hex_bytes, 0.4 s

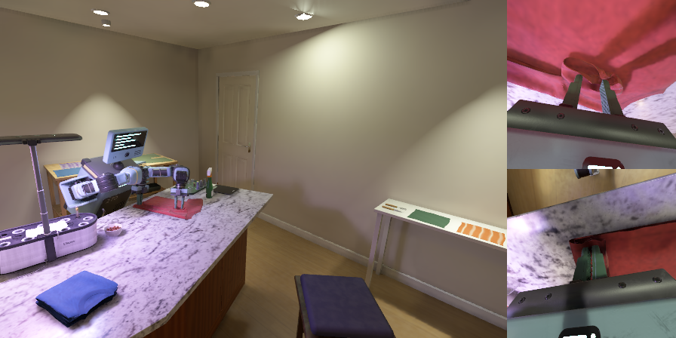R -749 701 1644, -6 98 -17, 34 18 92, 5. L -468 699 1601, -1 94 -35, 100 0 -2, 31. Base. Camera 727, 1 25 97, 100 -5 0

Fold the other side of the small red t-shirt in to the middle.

7FF90F7E7800800800EEC9398537A08077FE81ABDB800800800
